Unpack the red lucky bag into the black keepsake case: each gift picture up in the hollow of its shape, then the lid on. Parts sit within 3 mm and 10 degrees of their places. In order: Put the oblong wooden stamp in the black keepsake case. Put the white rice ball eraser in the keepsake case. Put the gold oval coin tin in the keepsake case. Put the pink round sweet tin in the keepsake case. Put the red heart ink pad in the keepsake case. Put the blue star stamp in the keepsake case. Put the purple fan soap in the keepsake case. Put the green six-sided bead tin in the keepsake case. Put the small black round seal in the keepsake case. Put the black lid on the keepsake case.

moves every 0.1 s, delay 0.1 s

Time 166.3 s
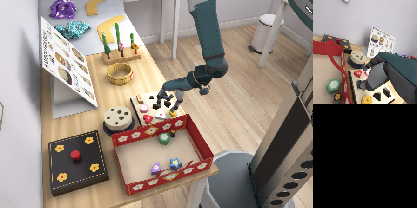C545 R512664409474594478408483534020t515522624i515572625m506543574e529535415

R537498462504485500500m500500501
R524509457504483499500
R509517454504482497500
R495522453504482496500
R486524453505483495500
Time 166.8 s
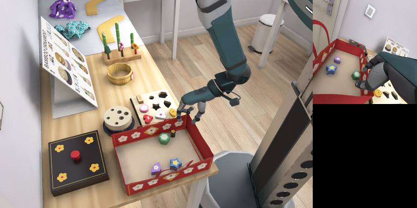C545 R527666387483596479402483502020t515522624i515572625m506543574e532539392

R480525454506485493500
R477523458506487491500
R479519467506491491500
R485514478505494493500
R492507489502497496500
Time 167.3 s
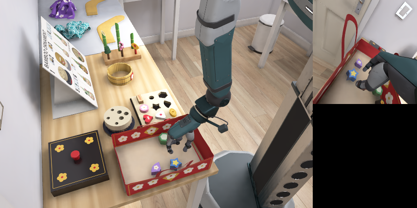C545 R518677368499599486402496479021t515522624i515572625m506543574e536539381

R498502496
hold
R500500500500500500500
hold
R500501500
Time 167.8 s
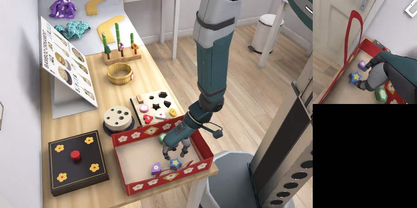C545 R516679365503599488403500476021t515522624i515572625m506543574e536540379

R501509500
R500517499499501500500
R500518499
R500514499
R500507500
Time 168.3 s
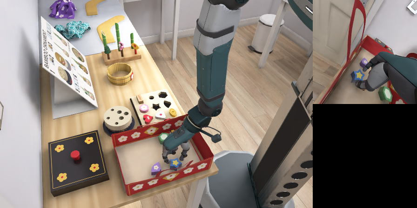C545 R516686365503599487403500477021t515522624i515572625m506543574e538547380

hold
hold
R500500500t500506500i500495500
hold
Ri500495500
Rt500505500i500495500
